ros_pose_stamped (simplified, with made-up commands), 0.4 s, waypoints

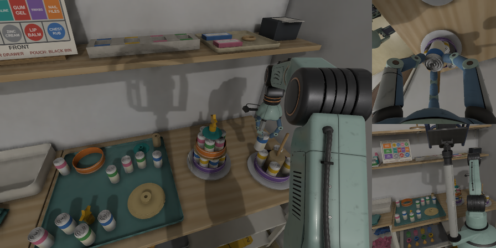R 441 -338 229, -14 0 -99, 42 -91 -6, 39, tips 0 -28 146, 23 14 146, -23 13 146. Base. Camera 51 178 730, 72 -29 -63, -37 -93 0
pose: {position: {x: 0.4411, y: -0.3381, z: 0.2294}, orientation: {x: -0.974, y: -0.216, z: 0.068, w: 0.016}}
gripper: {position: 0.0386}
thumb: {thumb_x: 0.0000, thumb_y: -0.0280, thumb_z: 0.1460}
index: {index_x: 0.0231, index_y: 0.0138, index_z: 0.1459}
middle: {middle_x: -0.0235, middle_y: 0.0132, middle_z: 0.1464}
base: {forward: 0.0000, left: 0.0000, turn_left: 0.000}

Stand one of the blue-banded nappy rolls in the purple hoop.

pose: {position: {x: 0.4668, y: -0.4182, z: 0.2053}, orientation: {x: -0.974, y: -0.215, z: 0.071, w: 0.014}}
gripper: {position: 0.0243}
thumb: {thumb_x: 0.0000, thumb_y: -0.0186, thumb_z: 0.1425}
index: {index_x: 0.0125, index_y: 0.0072, index_z: 0.1414}
middle: {middle_x: -0.0116, middle_y: 0.0051, middle_z: 0.1414}
base: {forward: -0.0003, left: 0.0010, turn_left: 0.000}
